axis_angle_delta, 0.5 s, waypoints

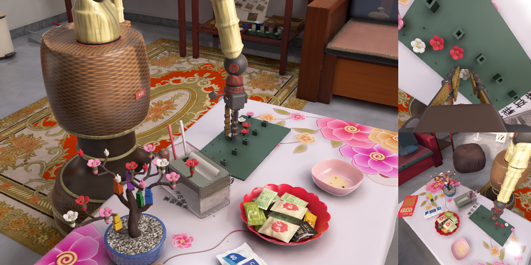R 517 134 37, -1 -1 -100, 71 -71 0, 27. Base. Camera 1082 -1112 855, -42 75 -51, 87 49 -1

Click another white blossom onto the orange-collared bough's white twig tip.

position: -0.2 -1.4 6.1; gripper: 2.4
base: 0.0 0.0 0.0
